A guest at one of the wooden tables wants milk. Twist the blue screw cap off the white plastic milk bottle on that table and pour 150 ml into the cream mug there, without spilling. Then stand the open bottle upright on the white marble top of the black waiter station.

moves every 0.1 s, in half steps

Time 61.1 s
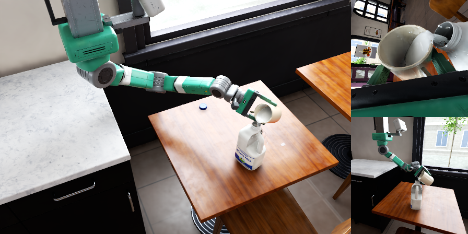C546 R591740484584528454454581464080e470751552

R502514503477500529500e513480508
R504510505484500522500
R502504503490500513500
hold
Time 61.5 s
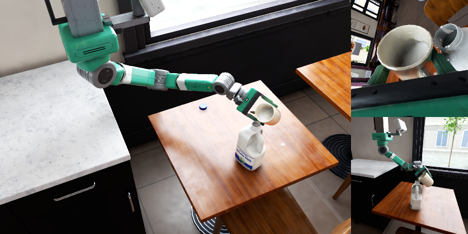C546 R591742484580534450443569456080e472748553

R500498500498500501500
hold
hold
hold
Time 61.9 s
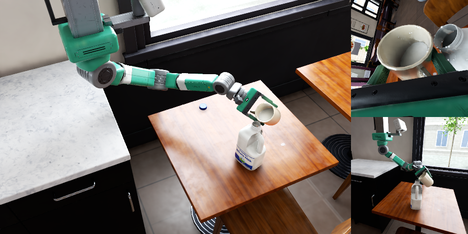C546 R591742484580534450443569456080e472748553

hold
hold
hold
hold
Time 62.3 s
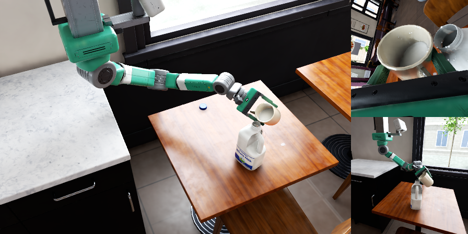C546 R591742484580534450443569456080e472748553

hold
hold
hold
hold
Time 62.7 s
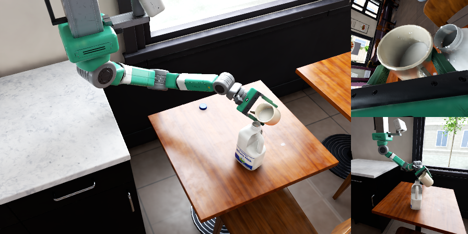C546 R591742484580534450443569456080e472748553

hold
hold
hold
hold
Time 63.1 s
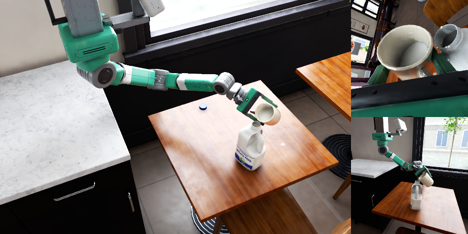C546 R591742484580534450443569456080e472748553

hold
hold
hold
hold
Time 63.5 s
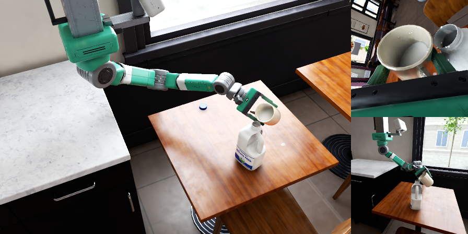C546 R591742484580534450443569456080e472748553

hold
R503500500497500502500
R504500502495500506500
R506500505491500512500
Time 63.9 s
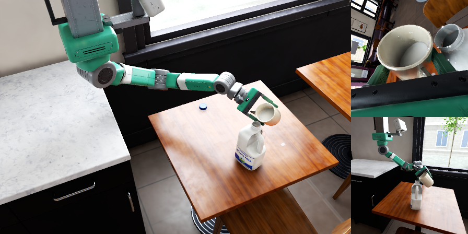C546 R592742484579536449441566454080e473747553

R510500507488500517500
R513504510484500522500
R516504511479500526500e518478501
R517508512477498527500e518476501
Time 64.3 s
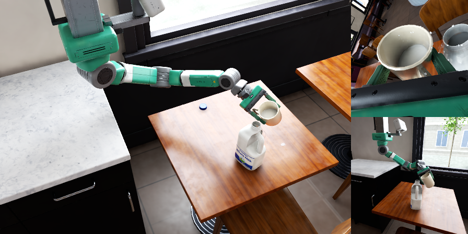C546 R594743486573541445432552448080e476744553

R518508514477498527500e519480496
R518512514479498528500
R520520517479498528500
R523524518477496527500
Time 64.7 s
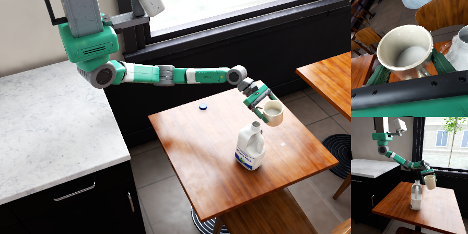C546 R598747489564546438424525440080e480740551

R526530521479494526500
R525538527482492523500
R526546535484490519500
R523554545488488514500
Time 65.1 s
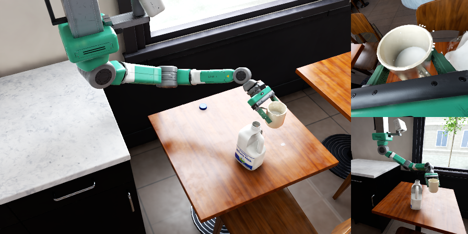C546 R602754494560547436425507434080e483739548

R521560552492488509500
R520562560495486504500e496508498
R516566565498484501500e494512502
R514568566500484500500e494514499
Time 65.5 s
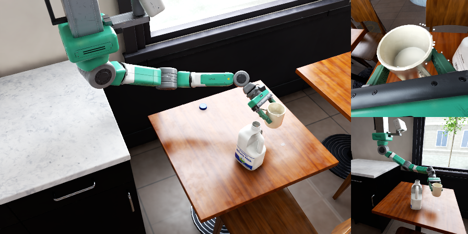C546 R607769508565547441432501426080e482741546

R513568560500486500500
R512564546500488500500
R511562534500490500500
R506560521
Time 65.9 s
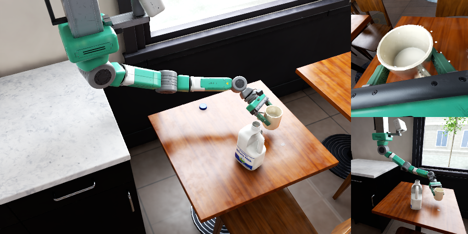C546 R608782516569547445438500422080e482744544

R502550509
R502542503
R503530500
R502516499
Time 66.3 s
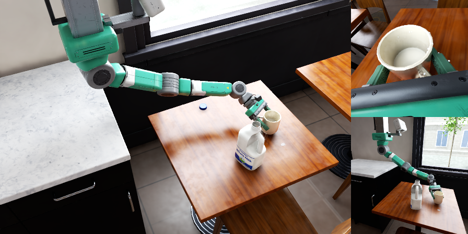C546 R609791517570547446438500421080e484744539

hold
hold
hold
hold
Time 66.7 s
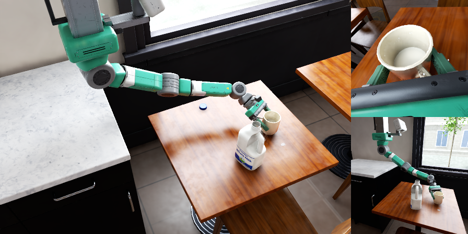C546 R609792517570547446438501421080e484744539

R501498502
R502496503
hold
hold
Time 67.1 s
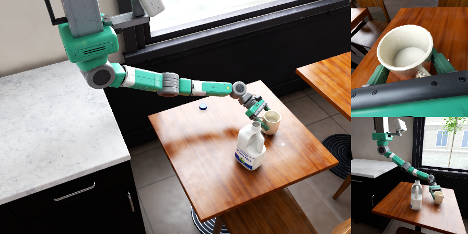C546 R609792518570547446438501421080e484744539

hold
hold
R502502499
R502508499
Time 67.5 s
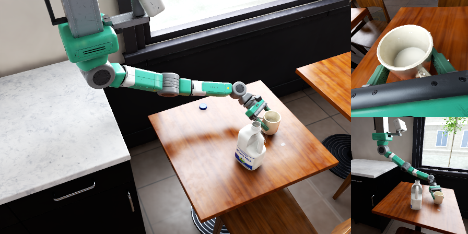C546 R609792518570547446438501421080e485744539

R500510500
R501510502
R501510502
R500498500
